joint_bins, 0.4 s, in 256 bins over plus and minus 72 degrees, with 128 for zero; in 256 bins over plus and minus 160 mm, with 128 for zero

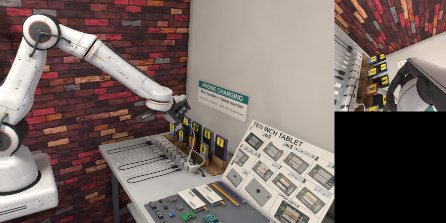R joints 17 19 108 -83 -54 45, 725 -16 225, 57 2 -82, 39 88 29, 0, tips 24 57 155, 26 76 156, 9 64 89, -14 61 79, -31 60 72. Torso joints 568. Base. Camera 134 -944 662, 46 83 -32, 88 -48 3

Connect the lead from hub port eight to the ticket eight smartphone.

110 139 118 148 137 77 0 128 128 128 128 128 128 128 128 128 128 128 128 128 128 128 128 128 128 128
